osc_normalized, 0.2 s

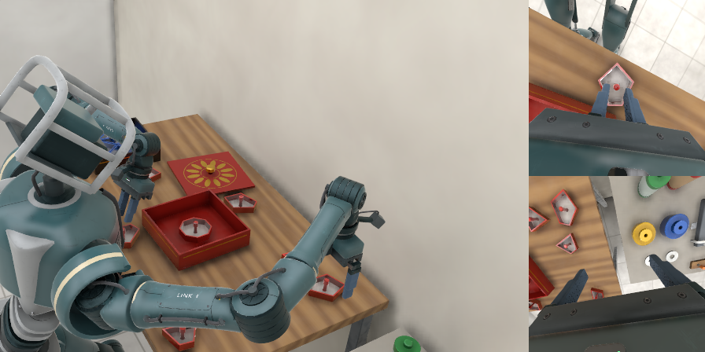R 499 -334 241, 0 1 -100, 0 -100 -1, 110. L 254 232 87, -34 -9 -94, -24 97 0, 26. Base. Camera -192 -1029 1103, 48 68 -55, 85 -53 9

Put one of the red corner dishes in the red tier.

[0.000, 0.000, 0.000, 0.000, 0.000, 0.000, -1.00, -0.010, 0.003, -0.051, 0.005, 0.004, -0.001, 0.53, 0.000, 0.000, 0.000]
